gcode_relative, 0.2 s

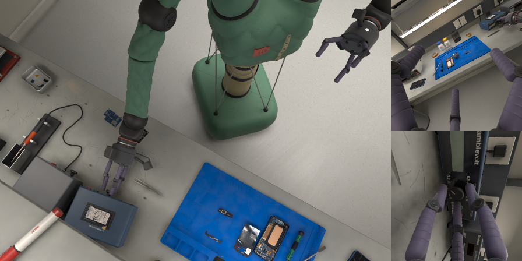R 533 -685 35, 80 -55 -24, 46 29 84, 34. L 421 25 300, 56 -82 -9, -83 -56 3, 102. Camera 723 -457 1025, -30 9 -95, 26 97 1

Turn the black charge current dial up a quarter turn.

T1 G91 G1 X0.7 Y-0.1 Z0.1 A0.0 B0.0 C0.0 S18.1
